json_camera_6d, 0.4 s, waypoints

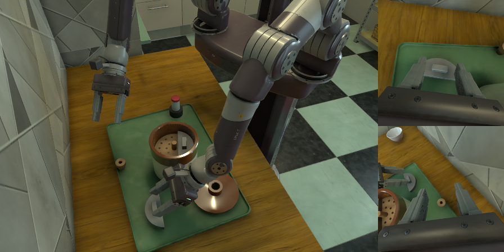R -234 -22 807, -12 99 -8, -99 -11 9, 54. L -88 209 782, -72 57 40, -20 -72 67, 57. Base. Camera 779, 0 -68 -73
{"right": {"position": [-0.234, -0.022, 0.807], "rotation": [-0.085, -0.088, -0.993, -0.989, -0.112, 0.094], "gripper": 0.054}, "left": {"position": [-0.088, 0.209, 0.782], "rotation": [-0.665, -0.396, -0.633, -0.205, -0.718, 0.665], "gripper": 0.057}, "base": [0.000, 0.000, 0.000]}

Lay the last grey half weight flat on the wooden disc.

{"right": {"position": [-0.235, -0.022, 0.807], "rotation": [-0.085, -0.088, -0.993, -0.989, -0.112, 0.094], "gripper": 0.054}, "left": {"position": [-0.092, 0.226, 0.797], "rotation": [-0.659, -0.400, -0.637, -0.214, -0.713, 0.668], "gripper": 0.057}, "base": [0.000, 0.000, 0.000]}
